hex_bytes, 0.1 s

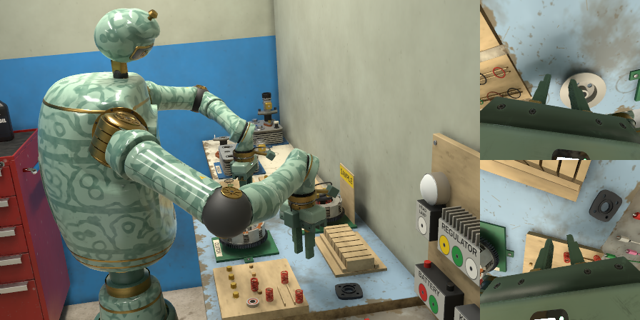R 109 601 1120, 1 100 1, 61 0 -79, 27. L -24 627 1562, 0 100 0, -35 0 -94, 35. Base. Camera 1519, -2 31 95, 100 7 0

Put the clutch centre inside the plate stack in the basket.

800800800800800800C07800800800800800800AD677679E800
